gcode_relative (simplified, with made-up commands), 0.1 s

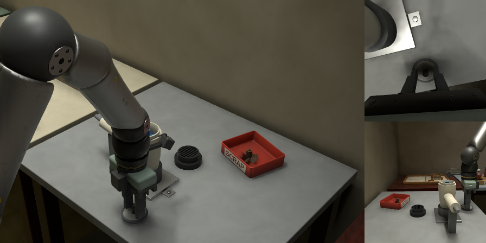R 438 20 23, 0 0 -100, -14 -99 0, 33. Camera -128 -620 804, 63 56 -55, 67 -74 2

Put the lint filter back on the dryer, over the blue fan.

G91 G1 X0.0 Y0.0 Z0.0 A0.0 B0.0 C0.0 S8.5
